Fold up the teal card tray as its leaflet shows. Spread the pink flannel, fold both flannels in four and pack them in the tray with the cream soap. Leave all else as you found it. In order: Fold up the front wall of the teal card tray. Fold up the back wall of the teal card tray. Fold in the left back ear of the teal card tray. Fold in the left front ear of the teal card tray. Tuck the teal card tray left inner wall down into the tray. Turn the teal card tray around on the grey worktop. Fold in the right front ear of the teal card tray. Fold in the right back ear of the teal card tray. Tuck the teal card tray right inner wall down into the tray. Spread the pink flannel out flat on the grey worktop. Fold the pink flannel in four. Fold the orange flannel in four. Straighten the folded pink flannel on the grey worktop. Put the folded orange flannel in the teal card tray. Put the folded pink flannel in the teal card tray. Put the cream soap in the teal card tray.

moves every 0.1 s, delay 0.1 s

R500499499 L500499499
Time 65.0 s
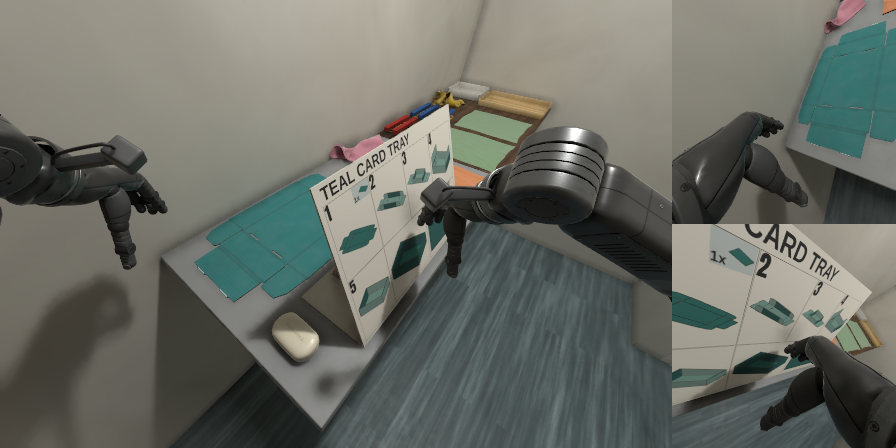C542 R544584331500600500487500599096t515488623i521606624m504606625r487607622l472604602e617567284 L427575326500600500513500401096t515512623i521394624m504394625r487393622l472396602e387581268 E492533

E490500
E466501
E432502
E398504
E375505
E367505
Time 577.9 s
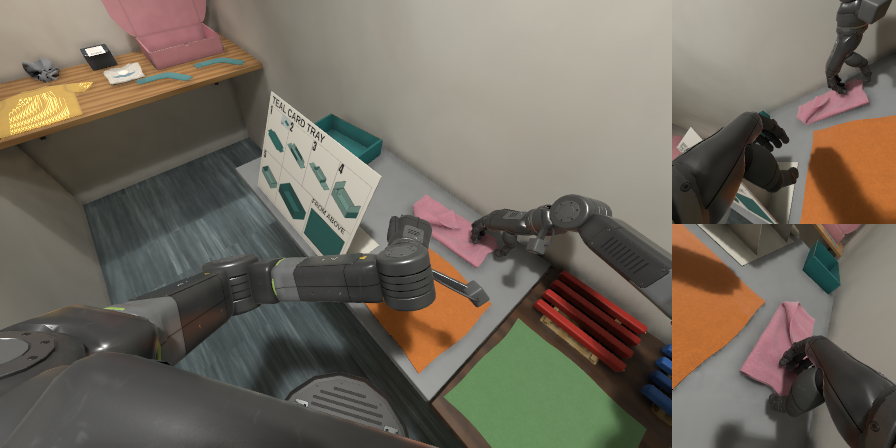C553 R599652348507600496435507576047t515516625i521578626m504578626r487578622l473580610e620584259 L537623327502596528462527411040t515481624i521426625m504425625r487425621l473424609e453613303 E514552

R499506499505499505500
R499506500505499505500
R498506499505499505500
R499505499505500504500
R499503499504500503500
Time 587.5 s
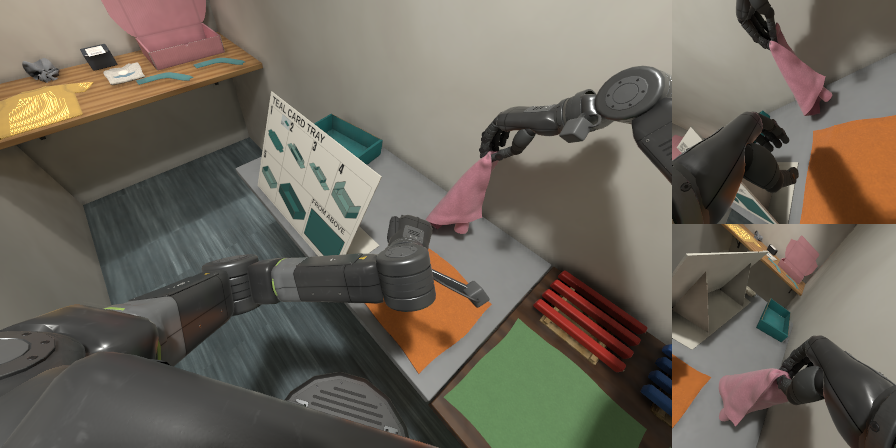C553 R582595367492599511439487578000t515545621i517560626m503556624r487551622l472554610e619565271 L537623327502596528462527411040t515481624i521426625m504425625r487425621l473424609e453613303 E514552

hold
hold
hold
hold
hold
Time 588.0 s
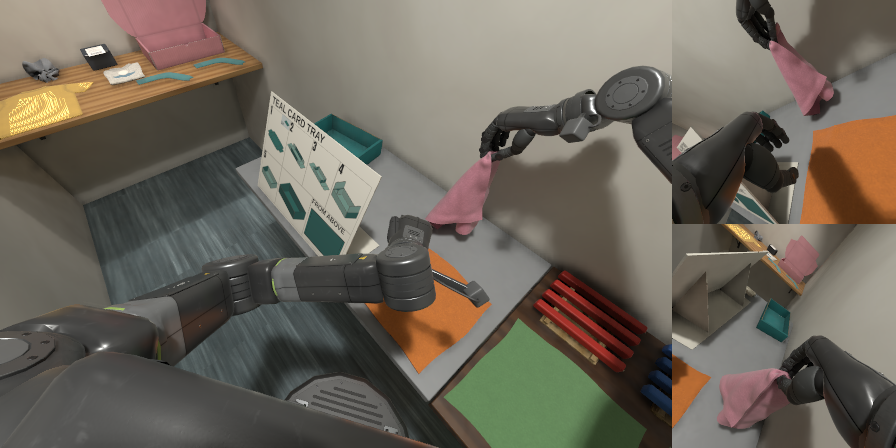C553 R582595367492599511439487578000t515545621i517560626m503556624r487551622l472554610e619565271 L537623327502596528462527411040t515481624i521426625m504425625r487425621l473424609e453613303 E514552

hold
hold
hold
hold
hold
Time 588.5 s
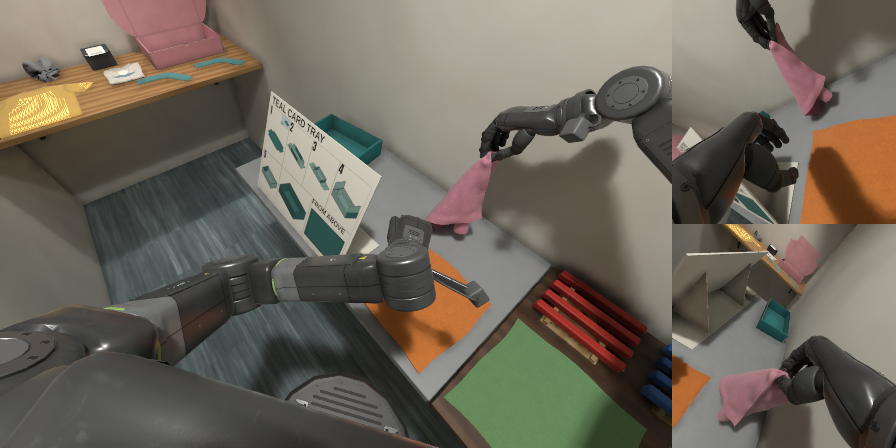C553 R582595367492599511439487578000t515545621i517560626m503556624r487551622l472554610e619565271 L537623327502596528462527411040t515481624i521426625m504425625r487425621l473424609e453613303 E514552

hold
hold
hold
hold
hold
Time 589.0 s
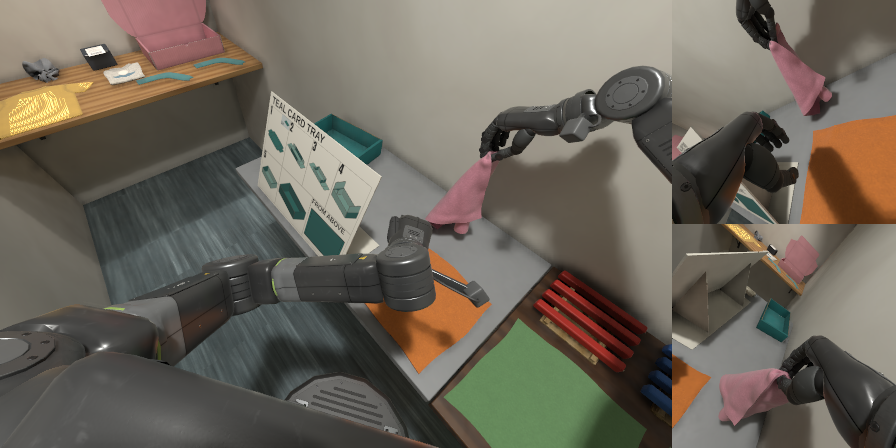C553 R582595367492599511439487578000t515545621i517560626m503556624r487551622l472554610e619565271 L537623327502596528462527411040t515481624i521426625m504425625r487425621l473424609e453613303 E514552

hold
hold
hold
hold
hold
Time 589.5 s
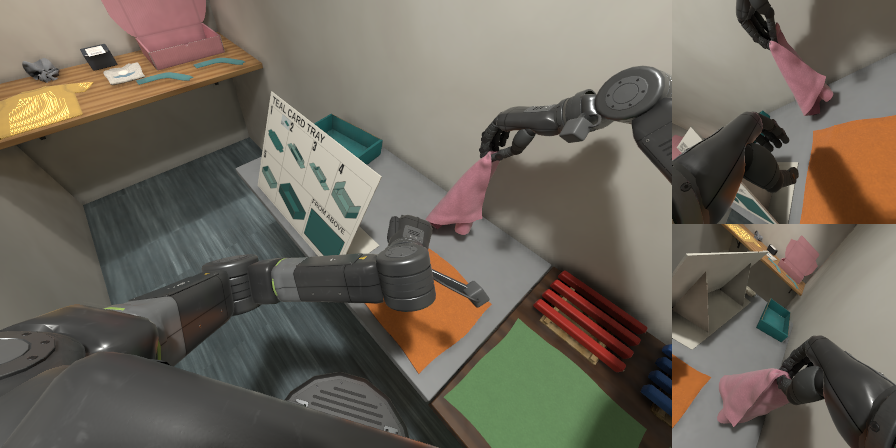C553 R582595367492599511439487578000t515545621i517560626m503556624r487551622l472554610e619565271 L537623327502596528462527411040t515481624i521426625m504425625r487425621l473424609e453613303 E514552

hold
hold
hold
hold
hold
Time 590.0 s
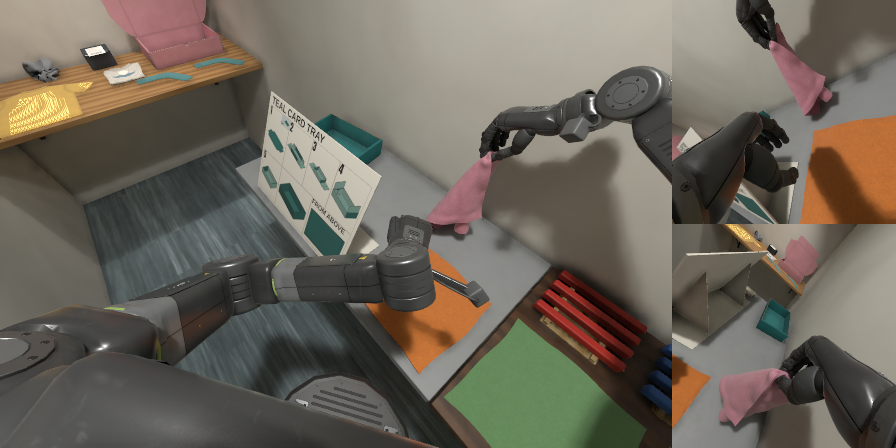C553 R582595367492599511439487578000t515545621i517560626m503556624r487551622l472554610e619565271 L537623327502596528462527411040t515481624i521426625m504425625r487425621l473424609e453613303 E514552

hold
hold
hold
hold
hold
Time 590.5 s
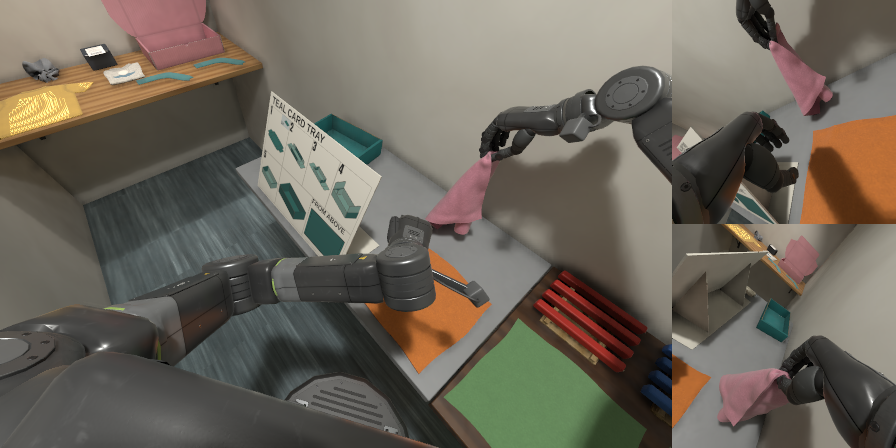C553 R582595367492599511439487578000t515545621i517560626m503556624r487551622l472554610e619565271 L537623327502596528462527411040t515481624i521426625m504425625r487425621l473424609e453613303 E514552

hold
hold
hold
hold
hold
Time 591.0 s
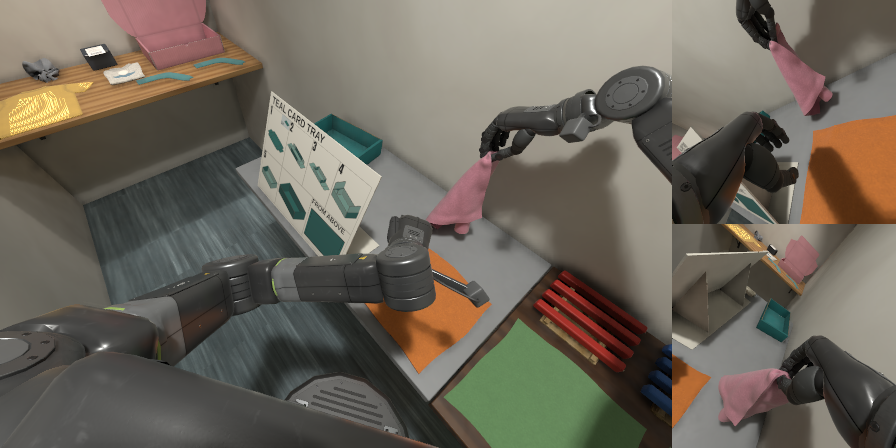C553 R582595367492599511439487578000t515545621i517560626m503556624r487551622l472554610e619565271 L537623327502596528462527411040t515481624i521426625m504425625r487425621l473424609e453613303 E514552

R498497498500503501500
R498496497500506502500
R498495496500510502500
R497495496500512502500
R496494496500514502500
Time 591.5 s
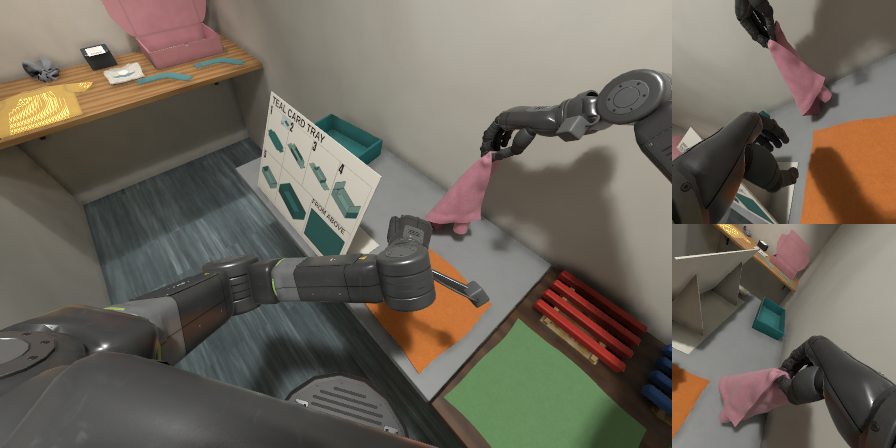C553 R581594366491599511446486583000t515545621i517560626m503556624r487551622l472554610e620565269 L537623327502596528462527411040t515481624i521426625m504425625r487425621l473424609e453613303 E514552

R496493495499514502500
R496493495499515502500
R496494495499515503500
R495494496500515503500
R496494496500514503500
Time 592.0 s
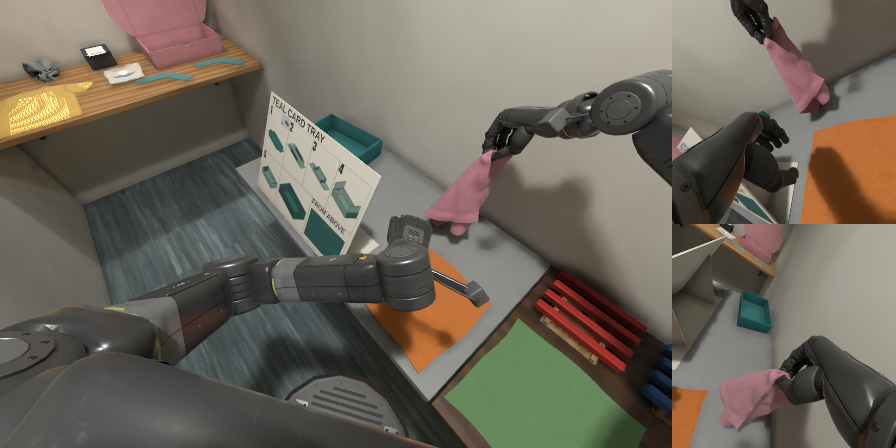C553 R580592365489599512469485594000t514545621i517560626m503556625r487551622l472554610e622564266 L537623327502596528462527411040t515481624i521426625m504425625r487425621l473424609e453613303 E514552

R495494496499514502500e502494498
R495495496499514502500
R494495496499514502500
R495496495499514502500
R495495495499515502500
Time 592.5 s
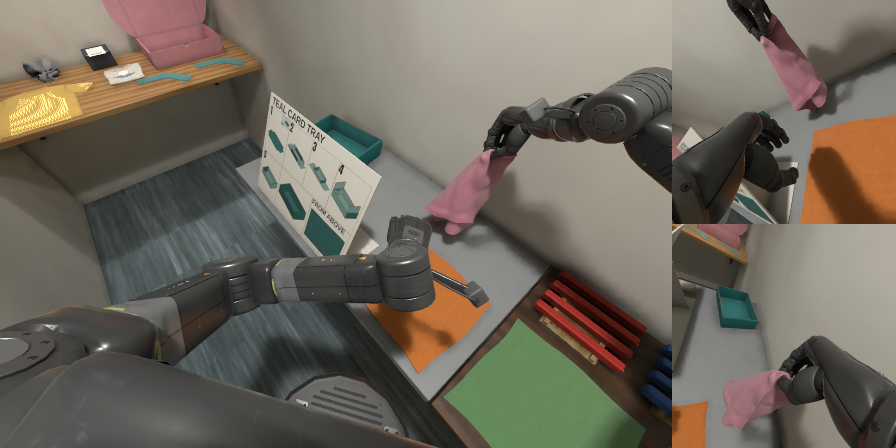C553 R578590363488598514493485599000t514545621i517560626m503556625r487551622l472554610e623563265 L537624327502596528462527411040t515481624i521426625m504425625r487425621l473424609e453613303 E514552

R495496496499515503500
R494496496500515503500
R494497496501514503500
R493497496502514503500
R493497496502514503500
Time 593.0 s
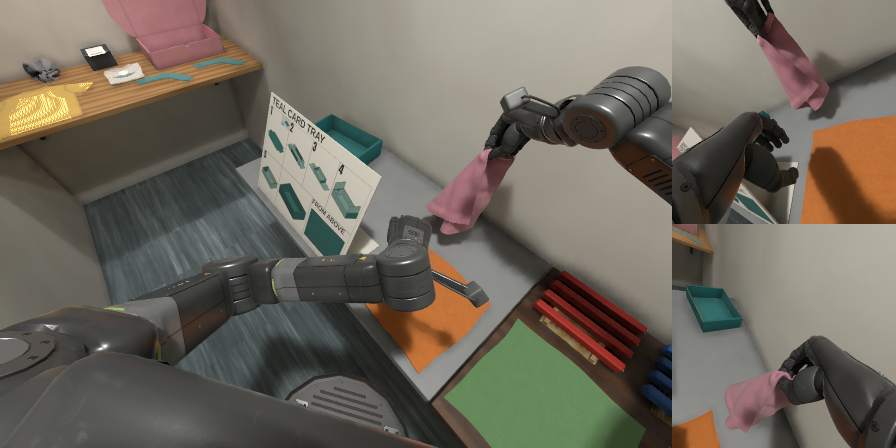C553 R576589361487598517518485597000t513545621i517560626m502557625r487551622l472554610e623563266 L537624327502596528462527411040t515481624i521426625m504425625r487425621l473424609e453613303 E514552

R492497496502514503500
R492497497502514504500
R491497498502514504500
R491497499503514504500e494499509
R490497499503514503500e493500510
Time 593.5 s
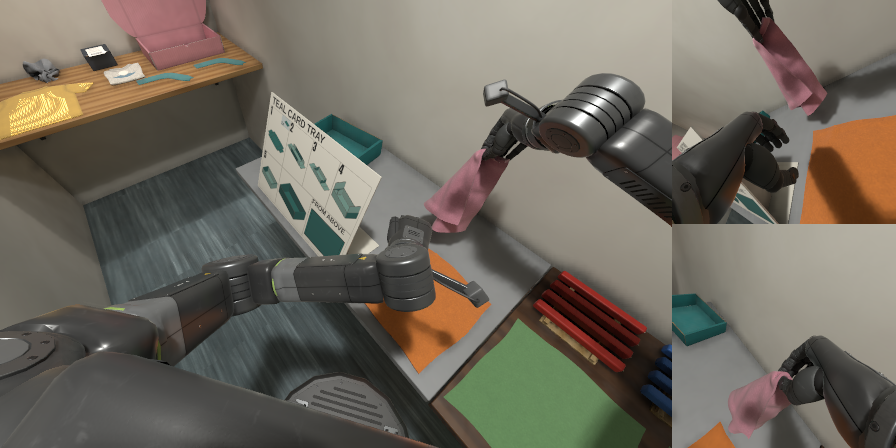C553 R573588361486596524541484590000t513545621i517560626m502557625r487551622l472554610e621564269 L537624327502596528462527411040t515481624i521426625m504425625r487425621l473424609e453613303 E514552

R490497499503514503500
R489497500502514503500
R489498500502514504500
R488498501502514504500
R487498501502514504500
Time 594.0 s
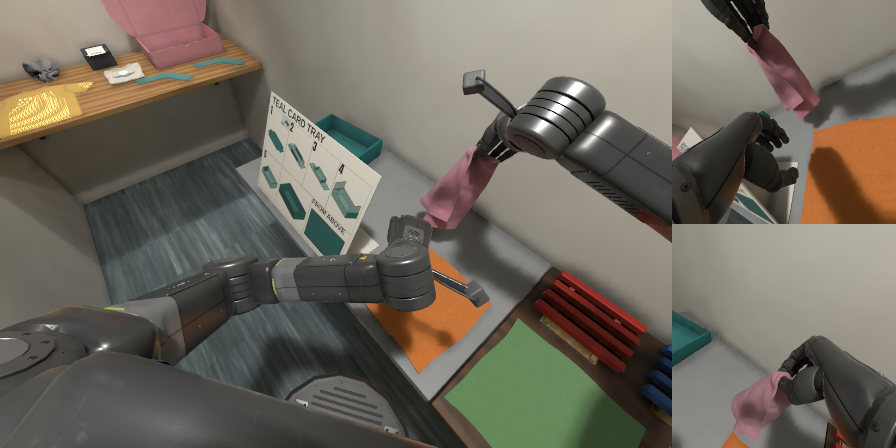C553 R569587361486594531562483577000t512545621i517559626m502558625r487551622l472554610e617565274 L537623327502596528462527411040t515481624i521426625m504425625r487425621l473424609e453613303 E514552

R488498502503514503500
R487498501503514503500
R486498501503514503500
R486498502502514503500
R486499503502514503500e482500516
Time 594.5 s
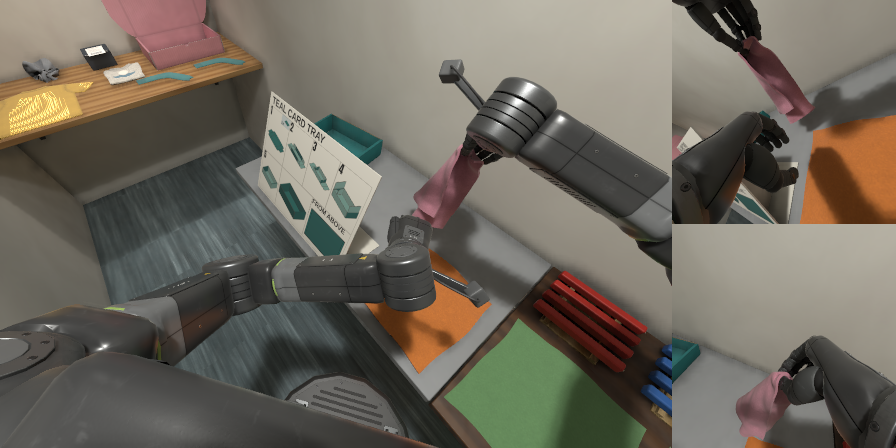C553 R563586362489592539579484559000t512545621i517559626m502558626r487552622l472554610e609567281 L537623327502596528462527411040t515481624i521426625m504425625r487425621l473424609e454613303 E514552

R486499502502513504500
R488498502502511503500m502489495
R491498501502508502500
R495499500501505501500
hold
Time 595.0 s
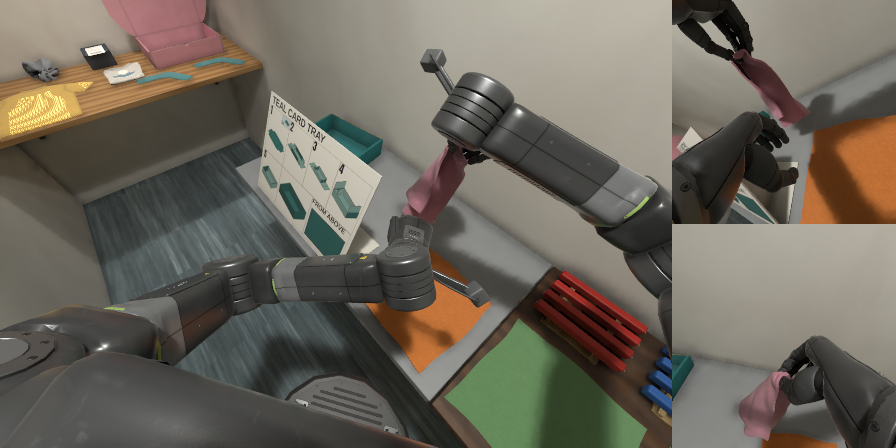C553 R558586364492590543589487544000t512545621i517559626m503558626r487552622l472554610e601567288 L537623327502596528462527411040t515481624i521426625m504425625r487425621l473424609e454613303 E514552

hold
hold
hold
hold
hold
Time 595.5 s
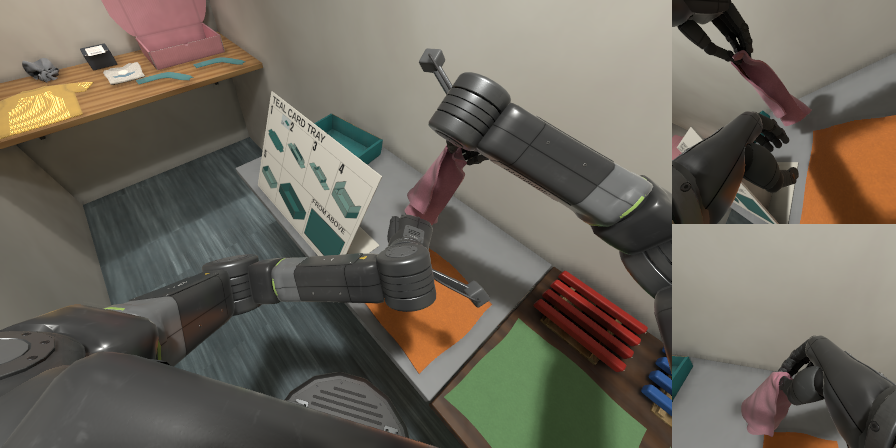C553 R558586364492590543590487542000t512545621i517559626m503558626r487552622l472554610e600568288 L537623327502596528462527411040t515481624i521426625m504425625r487425621l473424609e454613303 E514552

B500499497
B498496485
B495492467
B493487449
B491484439
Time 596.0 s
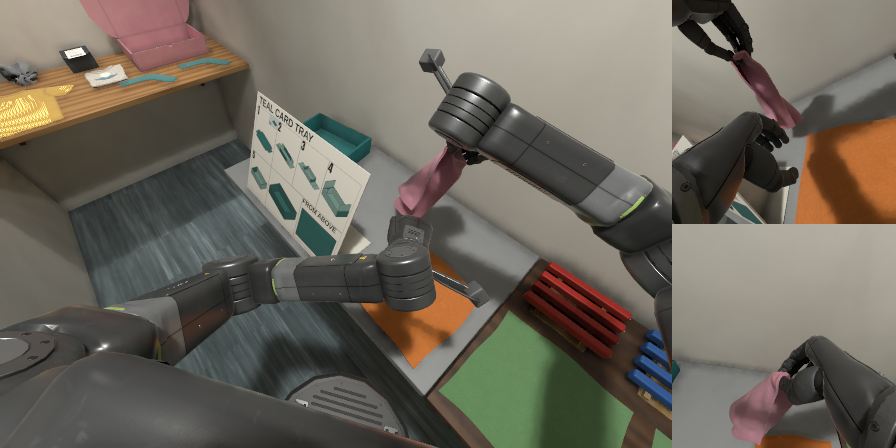C553 R558586363493590543590487542000t512545621i517559626m503558626r487552622l472554610e600567290 L537623327503596528462527411040t515481624i521426625m504425625r487425621l473424609e453613301 E514552

B491483436
B491485441
B493488451
B496492469
hold
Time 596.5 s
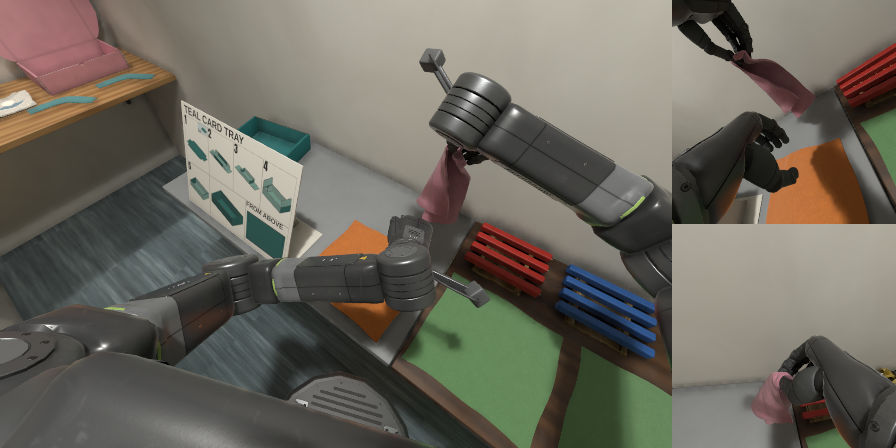C553 R558586364492590543590488542000t511546621i517559626m503559626r487552622l472554610e598568290 L537623327502596529462527412040t515481624i521426625m504425625r487425621l473424609e452613303 E514552

hold
hold
hold
hold
R500498498 L500499498
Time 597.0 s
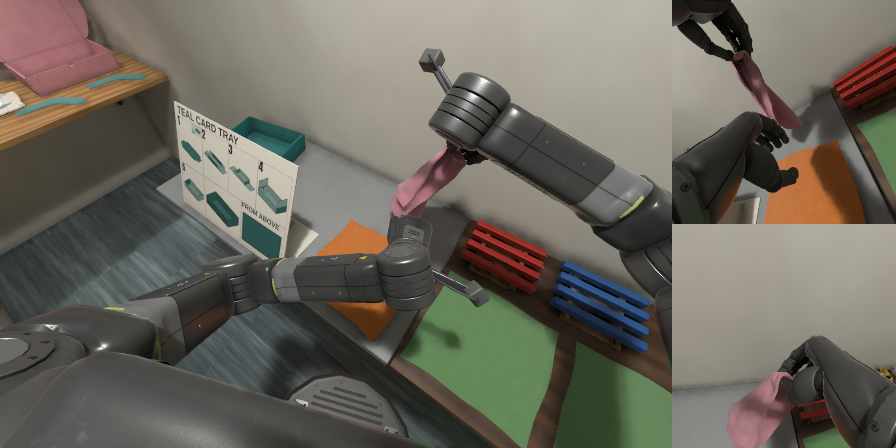C553 R558586364492590543590487542000t511546621i517559626m503559626r487552622l472554610e601568288 L537623327502596528462527411040t515481624i521426625m504425625r487425621l473424609e454613302 E514552

hold
hold
hold
hold
hold
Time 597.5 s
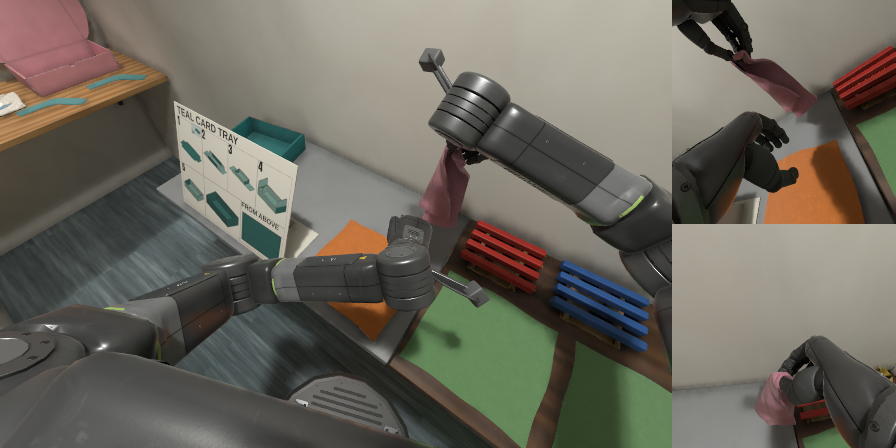C553 R558586364492590543590487542000t511546621i517559626m503559626r487552622l472554610e600568288 L537623327502596528462527411040t515481624i521426625m504425625r487425621l473424609e454613302 E514552

hold
hold
hold
R499499499
hold
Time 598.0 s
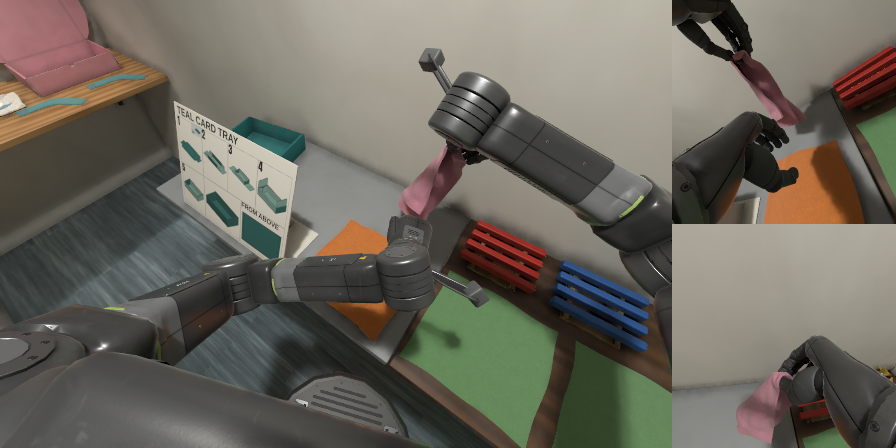C553 R558586364492590543590487542000t511546621i517559626m503559626r487552622l472554610e600567288 L537623327502596528462527411040t515481624i521426625m504425625r487425621l473424609e454613303 E514552

hold
hold
hold
hold
hold
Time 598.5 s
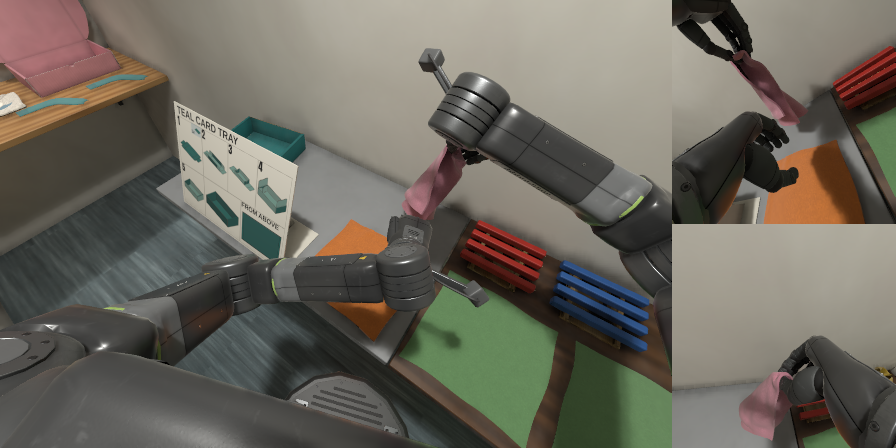C553 R558586364492590543590487542000t511546621i517559626m503559626r487552622l472554610e600568288 L537623327502596528462527411040t515481624i521426625m504425625r487425621l473424609e454613303 E514552

hold
hold
hold
hold
hold
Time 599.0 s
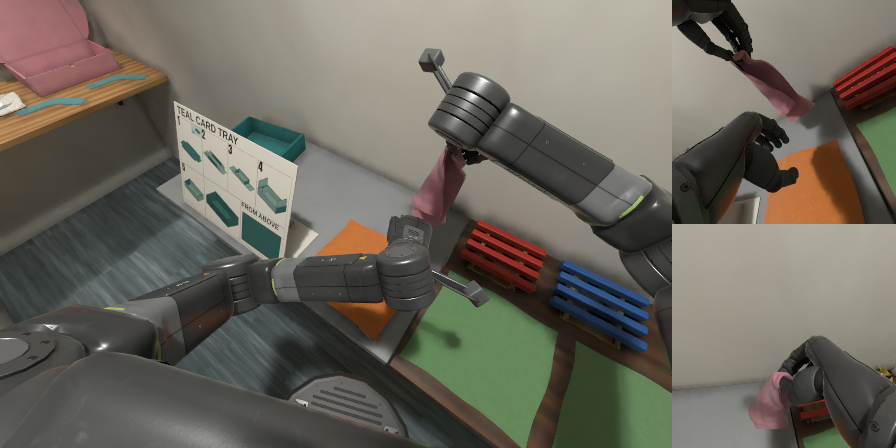C553 R558586364492590543590487542000t511546621i517559626m503559626r487552622l472554610e600568288 L537623327502596528462527411040t515481624i521426625m504425625r487425621l473424609e454613303 E514552

hold
hold
hold
hold
hold
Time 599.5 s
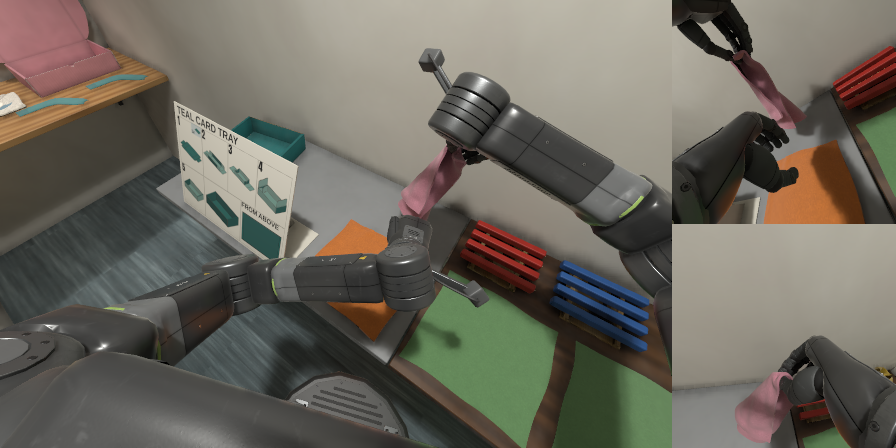C553 R558586364492590543590487542000t511546621i517559626m503559626r487552622l472554610e600568288 L537623327502596528462527411040t515481624i521426625m504425625r487425621l473424609e454613303 E514552

hold
hold
hold
hold
hold
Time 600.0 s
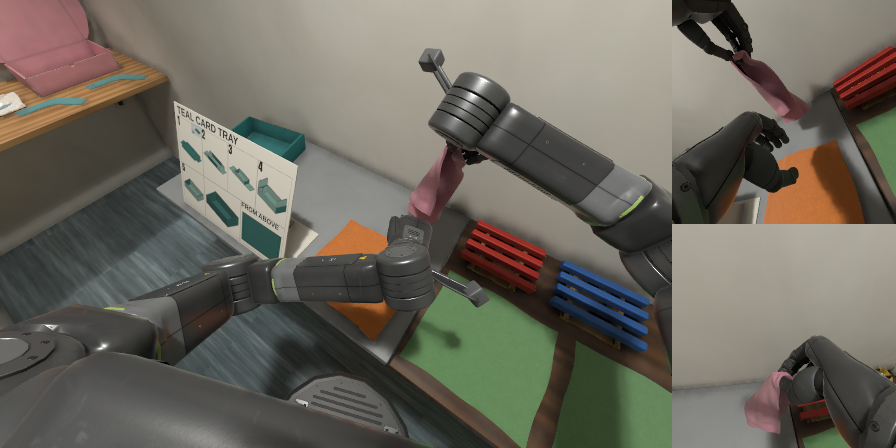C553 R558586364492590543590487542000t511546621i517559626m503559626r487552622l472554610e600568288 L537623327502596528462527411040t515481624i521426625m504425625r487425621l473424609e454613303 E514552

hold
hold
hold
hold
hold
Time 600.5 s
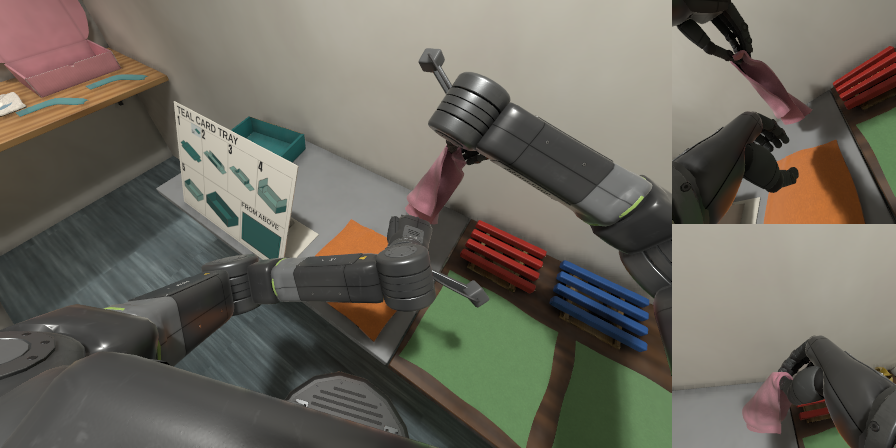C553 R558586364492590543590487542000t511546621i517559626m503559626r487552622l472554610e600568288 L537623327502596528462527411040t515481624i521426625m504425625r487425621l473424609e454613303 E514552

hold
hold
hold
hold
hold
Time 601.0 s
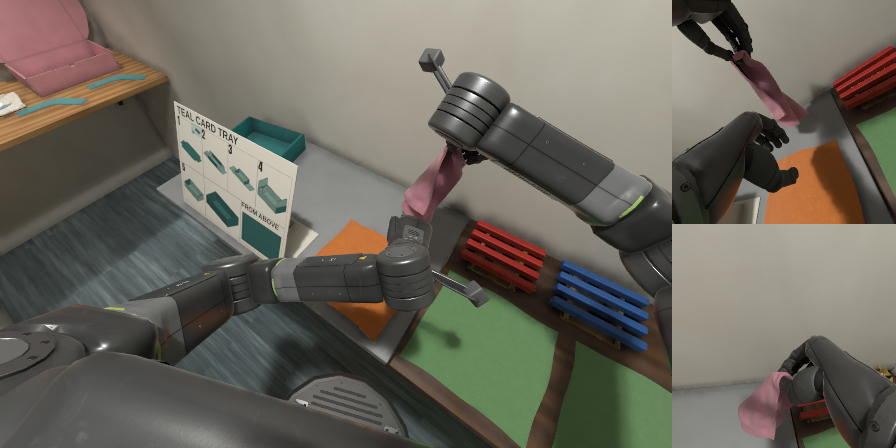C553 R558586364492590543590487542000t511546621i517559626m503559626r487552622l472554610e600568288 L537623327502596528462527411040t515481624i521426625m504425625r487425621l473424609e454613303 E514552

hold
hold
hold
hold
hold
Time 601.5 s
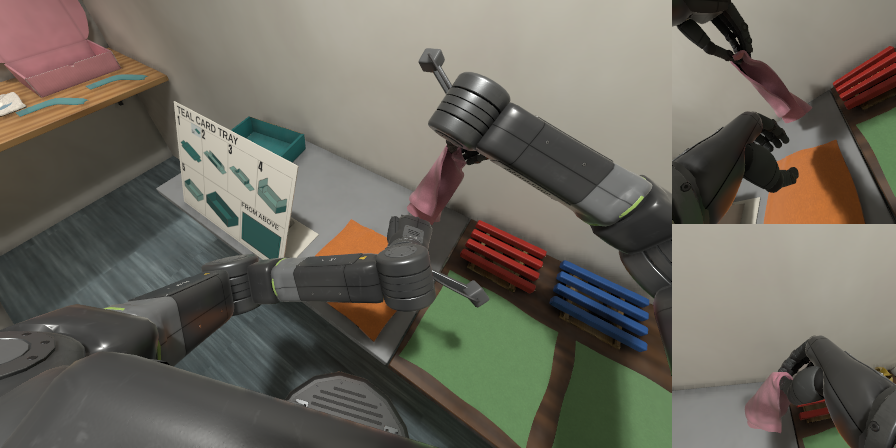C553 R558586364492590543590487542000t511546621i517559626m503559626r487552622l472554610e600568288 L537623327502596528462527411040t515481624i521426625m504425625r487425621l473424609e454613303 E514552

hold
hold
hold
hold
hold
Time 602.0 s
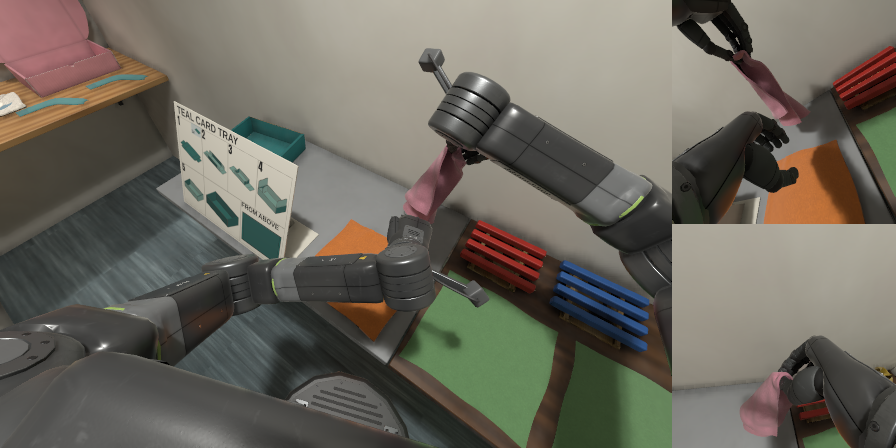C553 R558586364492590543590487542000t511546621i517559626m503559626r487552622l472554610e600568288 L537623327502596528462527411040t515481624i521426625m504425625r487425621l473424609e454613303 E514552

hold
hold
hold
hold
hold
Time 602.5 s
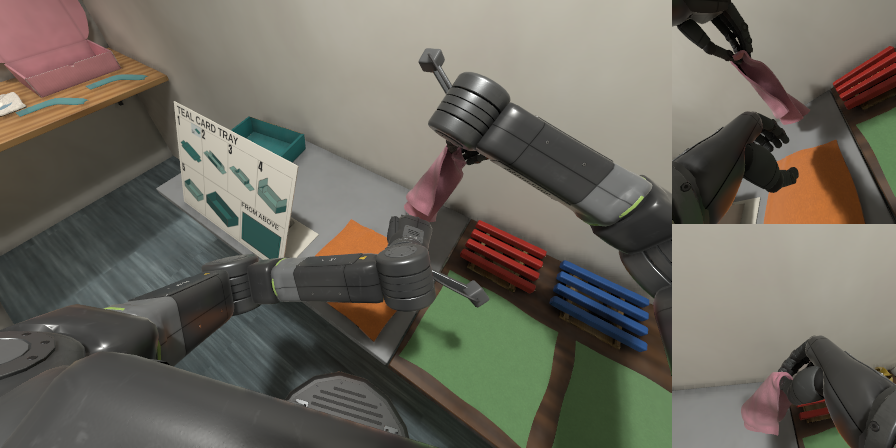C553 R558586364492590543590487542000t511546621i517559626m503559626r487552622l472554610e600568288 L537623327502596528462527411040t515481624i521426625m504425625r487425621l473424609e454613303 E514552

hold
hold
hold
hold
hold
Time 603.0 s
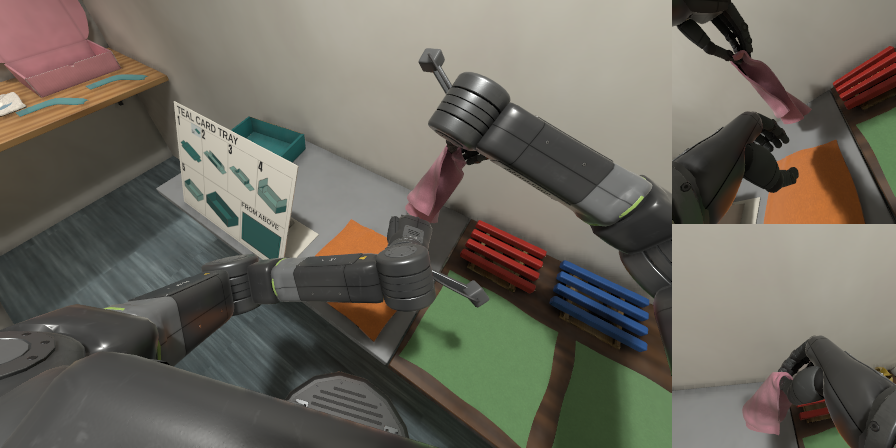C553 R558586364492590543590487542000t511546621i517559626m503559626r487552622l472554610e600568288 L537623327502596528462527411040t515481624i521426625m504425625r487425621l473424609e454613303 E514552

hold
hold
hold
hold
hold
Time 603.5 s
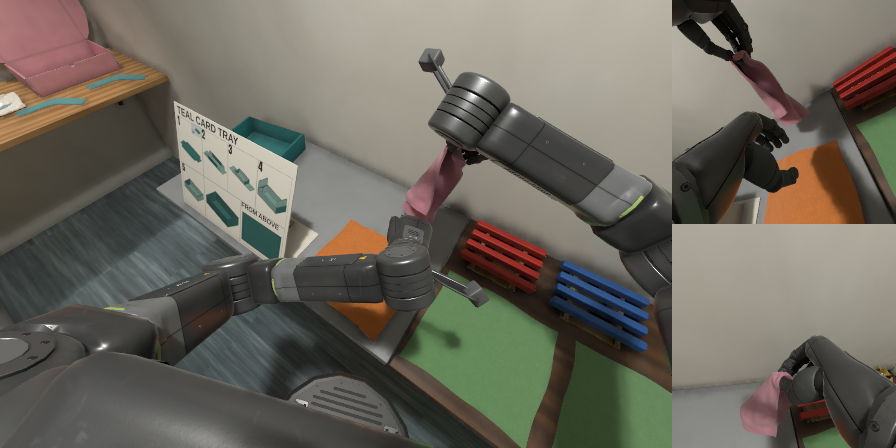C553 R558586364492590543590487542000t511546621i517559626m503559626r487552622l472554610e600568288 L537623327502596528462527411040t515481624i521426625m504425625r487425621l473424609e454613303 E514552

hold
hold
hold
hold
hold
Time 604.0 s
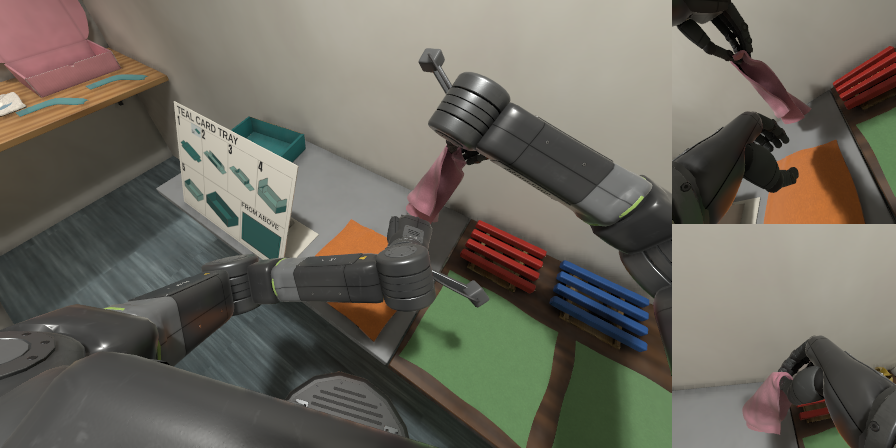C553 R558586364492590543590487542000t511546621i517559626m503559626r487552622l472554610e600568288 L537623327502596528462527411040t515481624i521426625m504425625r487425621l473424609e454613303 E514552

hold
hold
hold
hold
hold
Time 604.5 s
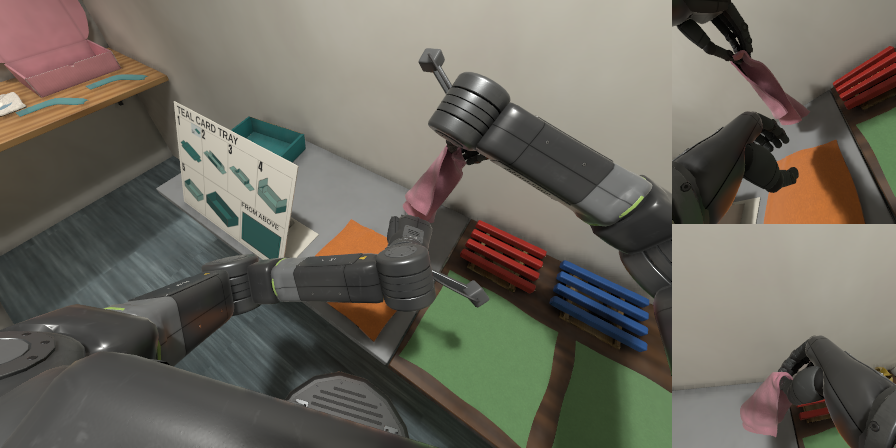C553 R558586364492590543590487542000t511546621i517559626m503559626r487552622l472554610e600568288 L537623327502596528462527411040t515481624i521426625m504425625r487425621l473424609e454613303 E514552

hold
hold
hold
hold
hold
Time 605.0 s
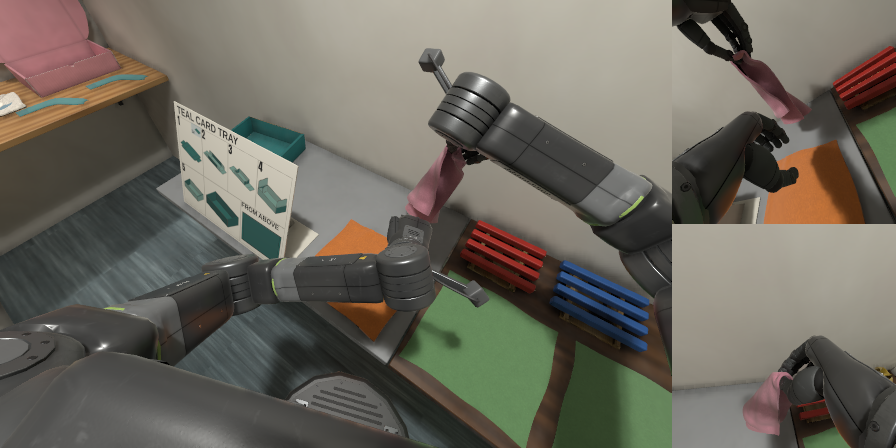C553 R558586364492590543590487542000t511546621i517559626m503559626r487552622l472554610e600568288 L537623327502596528462527411040t515481624i521426625m504425625r487425621l473424609e454613303 E514552

hold
hold
hold
hold
hold
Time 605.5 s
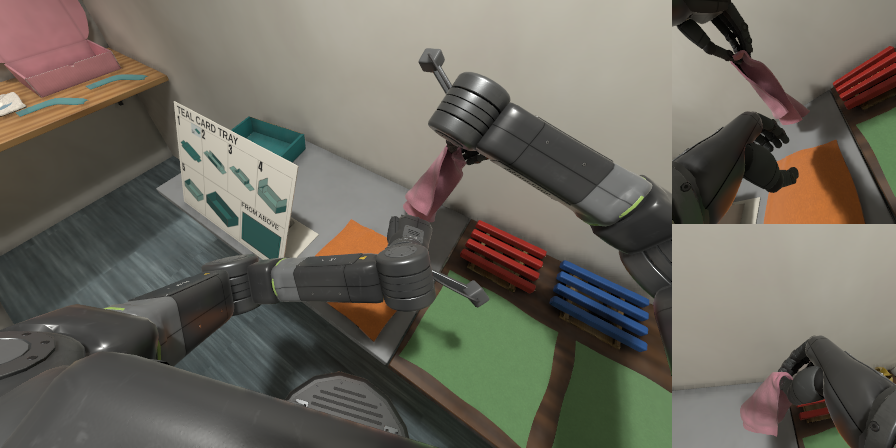C553 R558586364492590543590487542000t511546621i517559626m503559626r487552622l472554610e600568288 L537623327502596528462527411040t515481624i521426625m504425625r487425621l473424609e454613303 E514552

hold
hold
hold
hold
hold
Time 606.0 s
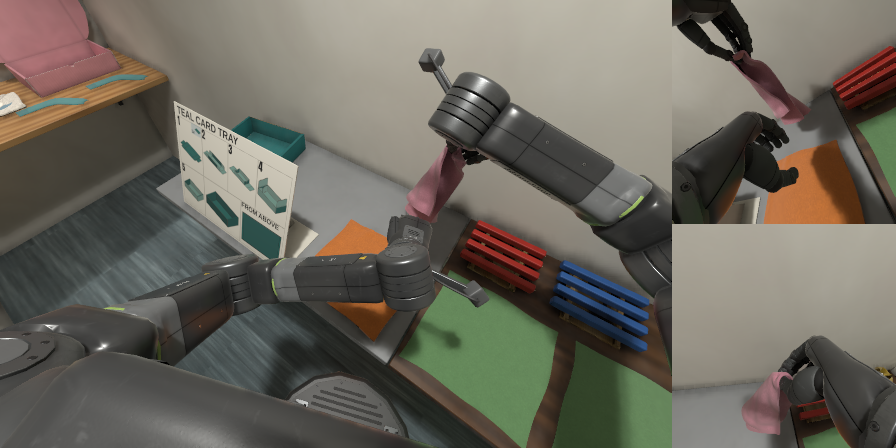C553 R558586364492590543590487542000t511546621i517559626m503559626r487552622l472554610e600568288 L537623327502596528462527411040t515481624i521426625m504425625r487425621l473424609e454613303 E514552

hold
hold
hold
hold
hold
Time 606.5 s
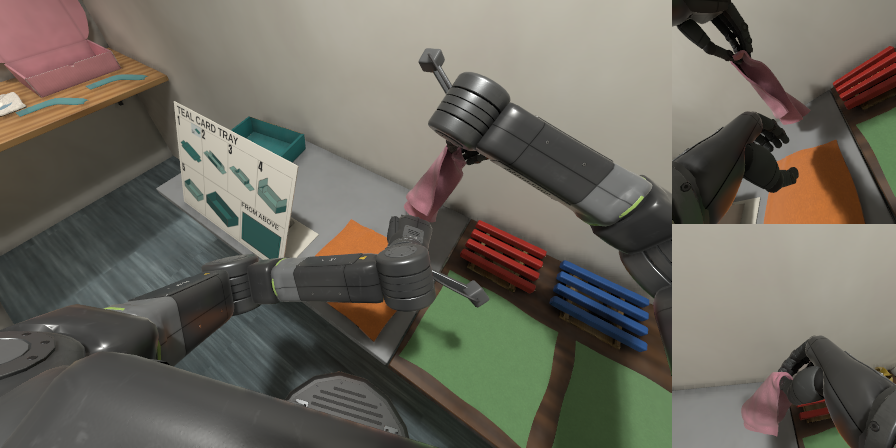C553 R558586364492590543590487542000t511546621i517559626m503559626r487552622l472554610e600568288 L537623327502596528462527411040t515481624i521426625m504425625r487425621l473424609e454613303 E514552

hold
hold
hold
hold
hold
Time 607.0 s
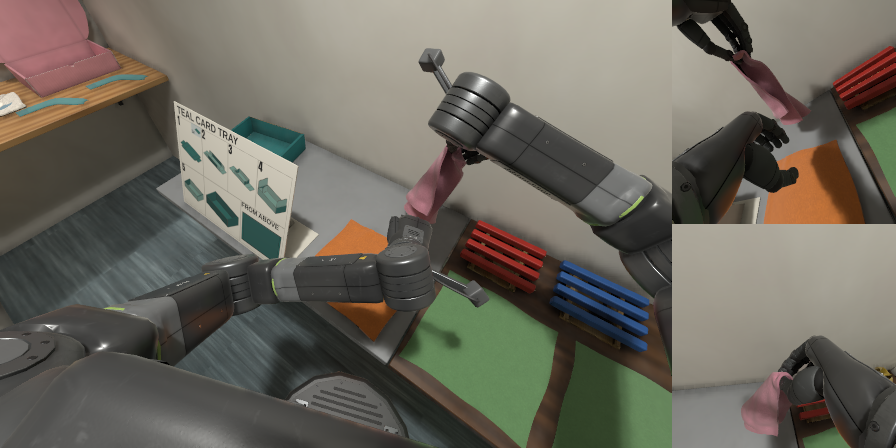C553 R558586364492590543590487542000t511546621i517559626m503559626r487552622l472554610e600568288 L537623327502596528462527411040t515481624i521426625m504425625r487425621l473424609e454613303 E514552

hold
hold
hold
Li500499500l500499500
L497498499499498498500
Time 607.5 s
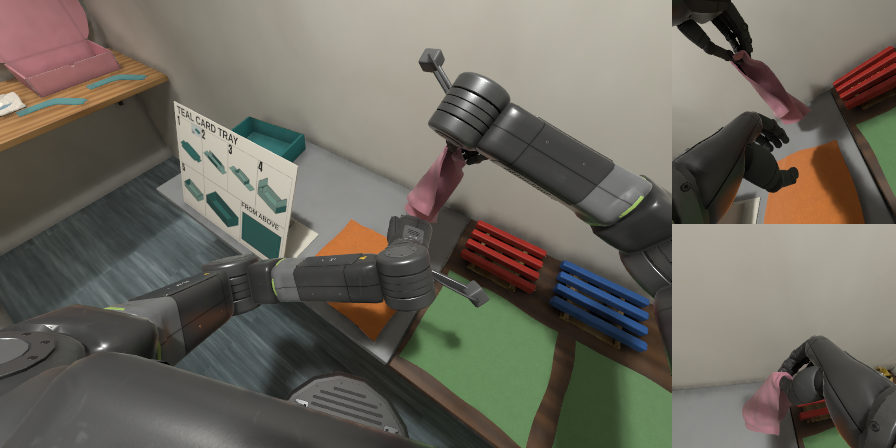C553 R558586364492590543590487542000t511546621i517559626m503559626r487552622l472554610e600568288 L537623327502596528462527411040t515481624i521426625m504425625r487425621l473424609e454613303 E514552

L495498499498496495500
L493498500497494491500
L492499500497493489500t500501500
L491498501497492487500
L491498500496491487500
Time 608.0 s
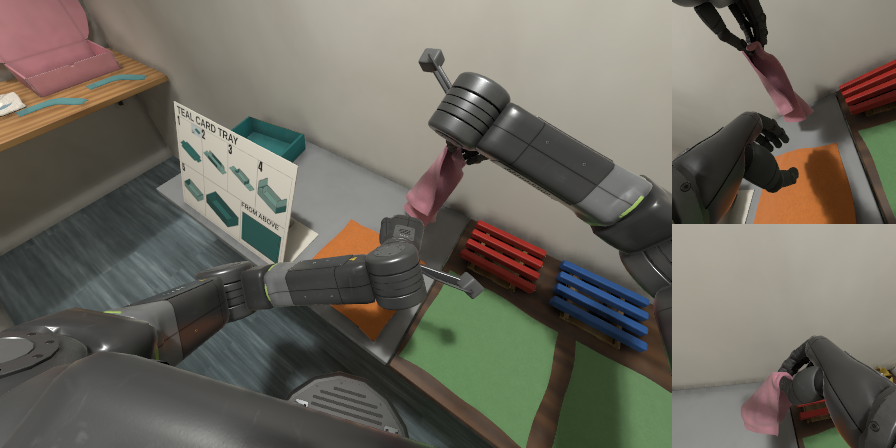C553 R558586364492590543590487542000t511546621i517559626m503559626r487552622l472554610e600568288 L535623327512596525473527408041t515481624i521425625m504425625r487425621l473423609e451616300 E514552

L492498501496491487500
L492499501496491488500m500499500r500499500l500499500
L492499501496491488500
L493499501496491487500e491507490
L494499501497491487500
